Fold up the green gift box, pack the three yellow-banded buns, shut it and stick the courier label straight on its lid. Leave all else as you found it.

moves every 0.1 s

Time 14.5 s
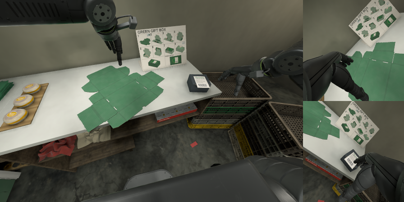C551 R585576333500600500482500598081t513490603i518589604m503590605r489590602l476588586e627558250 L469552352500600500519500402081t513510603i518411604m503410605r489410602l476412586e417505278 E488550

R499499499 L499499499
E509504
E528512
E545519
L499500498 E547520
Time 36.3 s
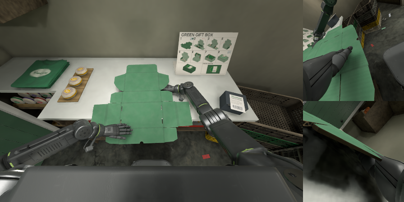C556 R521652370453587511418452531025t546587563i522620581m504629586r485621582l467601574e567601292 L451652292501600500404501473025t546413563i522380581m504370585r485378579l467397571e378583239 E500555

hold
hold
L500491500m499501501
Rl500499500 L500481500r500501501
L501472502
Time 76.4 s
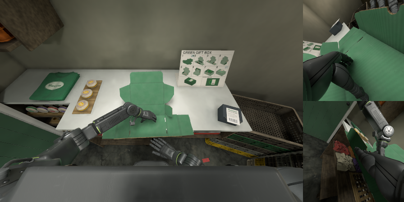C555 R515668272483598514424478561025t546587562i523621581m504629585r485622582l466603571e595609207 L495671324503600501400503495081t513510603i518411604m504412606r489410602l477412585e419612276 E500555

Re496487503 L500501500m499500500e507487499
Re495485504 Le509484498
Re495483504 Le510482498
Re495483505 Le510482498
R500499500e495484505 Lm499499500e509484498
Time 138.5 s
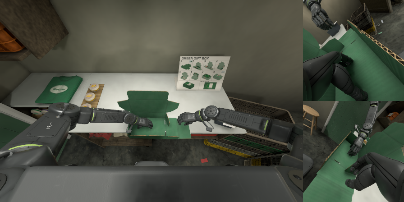C555 R553660314486599502402486516021t513522605i517556605m503556605r489556602l476559591e619577265 L489683317503600501400503495081t513507603i518411604m503411606r490410602l476412586e415591295 E500555

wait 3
Lm498494500
hold
Rt500498500i500502501m500502500r500502501l500502500 Lt499499500
Rt500493500i500508501m500508500r500508501l500507500 Lm498494501
Rt500487500i500513500m500513500r500512500l500512500
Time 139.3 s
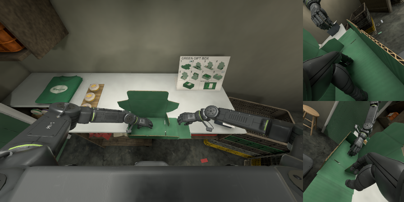C555 R553660314486599502402486516024t513521605i518557605m503557606r489558602l476560591e619577265 L489684317502600501400502495081t513507603i518411604m503410605r490410602l476412586e415590296 E500555

Rt500484500i500516500m500516500r500513500l501513500
Rt500482500i500517500m500517500r500516500l500516497
Rt500482499i500515500m500518499r500519500l500515495
Rt500484498i500512499m500515499r500518500l500513495
Ri500509498r500511499
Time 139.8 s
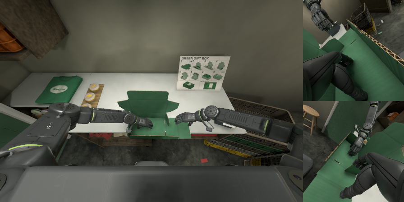C555 R553660314486599502402486516073t513497605i518582606m503583605r489583603l477583588e619577265 L489683317502600501400502495081t513507603i518411604m503410605r490410602l476412586e415591295 E500555

hold
Rm500502500
hold
Lm498494500
hold
hold
hold
hold
hold
hold
hold
Lt500499500
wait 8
Lm499494500
hold
hold
hold
hold
hold
Lm498495500
hold
hold
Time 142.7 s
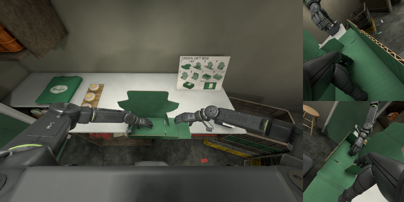C555 R553660314486599502402486516081t513489603i518589604m503590605r489590602l477587586e619577265 L489684317502600501400502495081t513507603i518411604m503410605r490410602l476412586e415590296 E500555

hold
Lm498495501
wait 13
Lm498495501
hold
hold
hold
hold
R500500500e500510491
Re499518485
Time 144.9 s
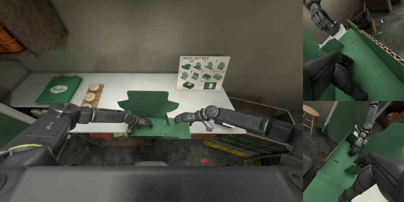C555 R552660314486599502402486516081t513489603i518589604m503590605r489590602l477587586e619578264 L489683317502600501400502495081t513507603i518411604m503410605r490410602l476412586e415590295 E500555

Re498524479
Re496526478 Lm498494501
R502501500500500500500e494528477
R501501500e491531476 Lt499499500
Re488533475
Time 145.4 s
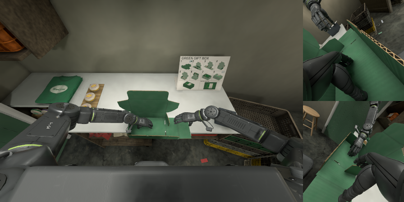C555 R552659314486599502402486515081t513489603i518589604m503590605r489590602l477587586e617588256 L489683317503600501400503495081t513507603i518411604m503410606r490410602l476412586e415590295 E500555

Re484535474
Re479538473
Re474540473
Re467543473
Re461544475
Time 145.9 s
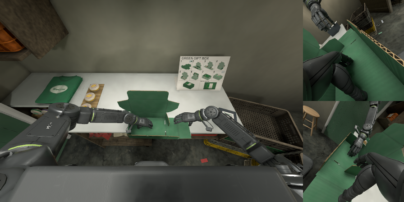C555 R552659314486599502402486515081t513489603i518589604m503590605r489590602l477587586e609603246 L489683317503600501400503495081t513507603i518411604m503410606r490410602l476412586e415591295 E500555

Re454544478
R502501500e458535484
Re471522491 Lm498495500
hold
hold
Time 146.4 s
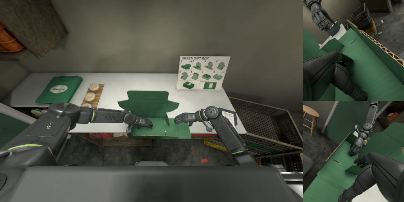C555 R553660314486599502402486516081t513489603i518589604m503590605r489590602l477587586e595615240 L489683317503600501400503495081t513506603i518411604m503410606r490410602l476412586e415590295 E500555

Lt500500501
hold
hold
hold
Lm499494500
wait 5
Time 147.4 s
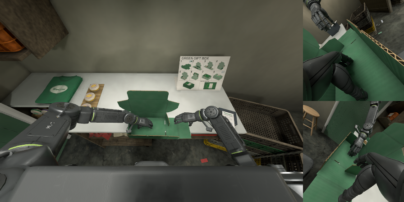C555 R552660314486599502402486516081t513489603i518589604m503590605r489590602l477587586e595615240 L489683317502600501400502495081t513506604i518411604m503410605r490410602l476412586e415590296 E500555

hold
Lm498494500
hold
Lm498494499
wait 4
Lm499494501
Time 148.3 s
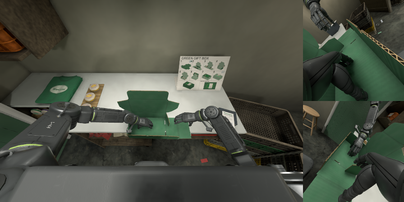C555 R552660314486599502402486516081t513489603i518589604m503590605r489590602l477587586e595615240 L489683317501600501400501495081t513507603i518411604m503411604r490410602l476412586e416590296 E500555

R501510503500501501500e501499502
R501530508500502504500e502498509
R496545512501504505500e498500513
R485548513501506506500e488506512 Lm499493501
R470539510502509506500
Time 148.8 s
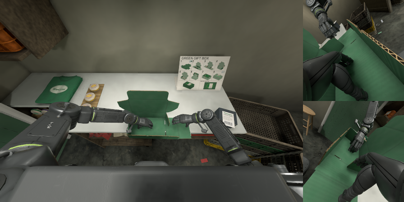C555 R550672317481598503404481520081t513489603i518589604m503590605r489590602l477587586e594616244 L489683317502600501400502495081t513507603i518411604m504411605r490410602l476412586e415590296 E500555

R454525505502512506500 Lm498493501
R445515503503514507500
R444508504504517509500
R451505510505520510500
R462504517505522511500
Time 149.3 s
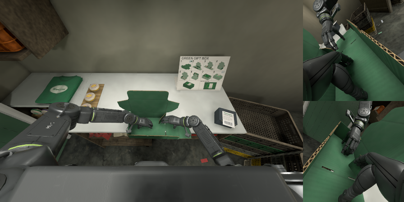C555 R530678321472595513413469538081t513489603i518589604m503590605r489589602l477587586e582622241 L489683317502600501400502495081t513506604i518411604m503410606r490410602l476412586e415590296 E500555

R474503519504520509500
R486503515l499502499
Lt501500499
R499501504501503501500l497503498 Lm499494499
Lt501500500
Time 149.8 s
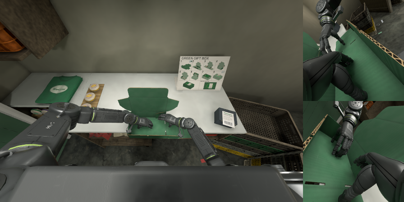C555 R525678325468593520422463549081t513489603i518589604m503590605r489590602l478586587e575625239 L489683317502600501400502495081t513506603i518411604m502409605r490410602l476412586e415590296 E500555

Rl497504498
Rl496504498
Rl495505497 Lm500496500
R503499496498498497500
R509495483495495491500 Lm500497501
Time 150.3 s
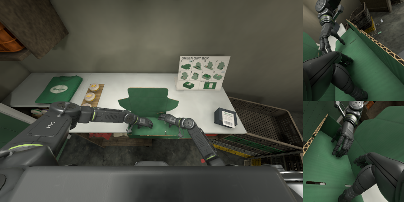C555 R525678324470593519421464549081t513489603i518589604m503590605r489590602l477588586e575625239 L489683317501600501400501495081t513506603i518411604m503409604r490410602l476412586e416590296 E500555

R520493472492491487500l495504498
R535492465492489485500l497503498 Lm500497501
R549492465493488486500
R560493469494488489500l501499500e543478486 Lm500498501
R566494472495490491500l503498502
